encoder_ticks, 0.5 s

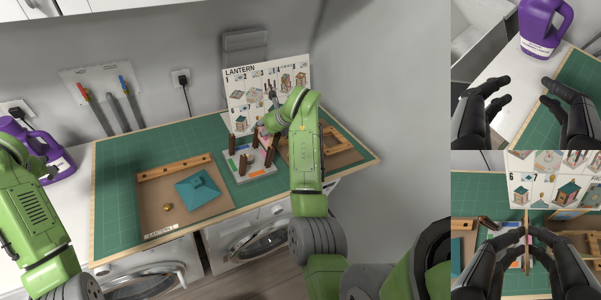R joints 10 -7 73 58 154 110 -145, 641 -257 184, 57 6 -82, 20 -98 7, 0, tips 18 -5 146, 18 8 146, -18 7 146, -18 -7 146. L joints 25 -17 82 63 130 116 -113, 530 458 201, 41 40 -82, 70 -71 0, 50, tips 18 33 146, 18 -33 146, -18 -33 147, -18 33 146. Torso joints 733. Base. Camera 110 -13 709, 65 -11 -75, -17 -98 0
2164,1973,2875,2709,3800,3294,396,0,18,-5,146,18,8,146,-18,7,146,-18,-7,146,2330,1851,2977,2768,3532,3364,767,50,18,33,146,18,-33,146,-18,-33,147,-18,33,146,733,0,0,2048

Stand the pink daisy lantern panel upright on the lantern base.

2167,1943,2793,2734,3861,3175,435,0,18,19,131,18,-30,120,-18,-29,119,-18,30,120,2330,1850,2977,2769,3532,3364,767,49,19,32,146,18,-33,146,-18,-33,147,-18,33,146,733,0,0,2048
